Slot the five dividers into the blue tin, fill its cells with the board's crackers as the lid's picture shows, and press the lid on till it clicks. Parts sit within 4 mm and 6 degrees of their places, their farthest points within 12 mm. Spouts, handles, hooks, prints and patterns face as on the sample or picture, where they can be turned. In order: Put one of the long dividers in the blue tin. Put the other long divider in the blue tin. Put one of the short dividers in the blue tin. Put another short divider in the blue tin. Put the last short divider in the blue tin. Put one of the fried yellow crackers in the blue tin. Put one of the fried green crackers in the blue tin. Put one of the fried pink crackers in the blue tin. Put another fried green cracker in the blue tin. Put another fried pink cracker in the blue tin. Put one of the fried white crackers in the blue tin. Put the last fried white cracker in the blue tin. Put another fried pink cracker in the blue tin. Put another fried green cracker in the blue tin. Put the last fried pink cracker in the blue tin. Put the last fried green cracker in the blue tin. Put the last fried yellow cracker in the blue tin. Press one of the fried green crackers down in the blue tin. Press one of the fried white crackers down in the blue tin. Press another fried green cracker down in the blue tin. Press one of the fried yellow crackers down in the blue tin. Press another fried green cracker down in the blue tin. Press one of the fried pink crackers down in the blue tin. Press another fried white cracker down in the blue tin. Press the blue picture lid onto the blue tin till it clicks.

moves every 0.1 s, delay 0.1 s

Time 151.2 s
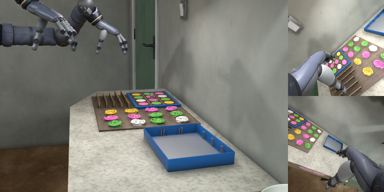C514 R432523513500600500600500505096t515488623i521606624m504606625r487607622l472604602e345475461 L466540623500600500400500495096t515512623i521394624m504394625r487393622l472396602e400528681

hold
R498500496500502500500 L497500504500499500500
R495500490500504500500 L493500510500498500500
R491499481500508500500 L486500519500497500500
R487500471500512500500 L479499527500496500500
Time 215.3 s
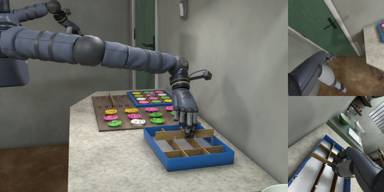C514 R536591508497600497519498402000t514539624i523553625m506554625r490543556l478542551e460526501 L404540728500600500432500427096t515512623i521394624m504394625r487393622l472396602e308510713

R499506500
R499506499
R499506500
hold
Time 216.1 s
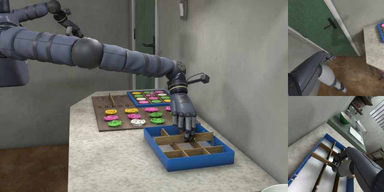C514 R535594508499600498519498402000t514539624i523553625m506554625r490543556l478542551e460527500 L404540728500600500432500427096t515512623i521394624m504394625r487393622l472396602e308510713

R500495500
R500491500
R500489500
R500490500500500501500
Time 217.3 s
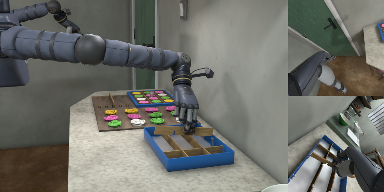C514 R535588508488599496519498402000t514539624i523553625m506554625r490543556l478542551e462525505 L404540728500600500432500427096t515512623i521394624m504394625r487393622l472396602e308510713

hold
hold
R500500500500500498500
R499501500500500497500e497496494
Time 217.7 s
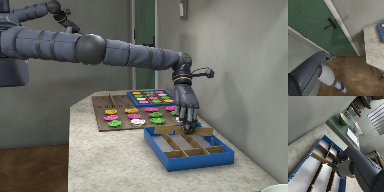C514 R535587508489599496519498402000t514539624i523553625m506554625r490543556l478542551e462525504 L404540728500600500432500427096t515512623i521394624m504394625r487393622l472396602e308510713

R499501499501500497500
R499501500501500496500
R499502500501500496500
R499502499500500497500
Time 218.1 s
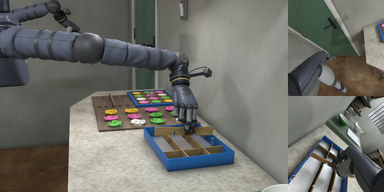C514 R535588508495600497519498402000t514539624i523553625m506554625r490543556l478542551e460524501 L404540728500600500432500427096t515512623i521394624m504394625r487393622l472396602e308510713

R500504500500500498500
R500506500500500498500
R501506500
R502504500501500499500
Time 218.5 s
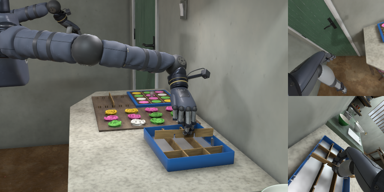C514 R535590507498600496519497402000t514539624i523553625m506554625r490543556l478542551e460525500 L404540728500600500432500427096t515512623i521394624m504394625r487393622l472396602e308510713

R502503501501500498500
R500503500501500497500
R498505500501500497500
R498506499500500498500
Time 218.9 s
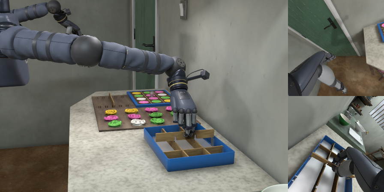C514 R536592508501600498519498402000t514539624i523553625m506554625r490543556l478542551e459526499 L404540728500600500432500427096t515512623i521394624m504394625r487393622l472396602e308510713

R499507500500500499500
R500506500
R500504500
hold
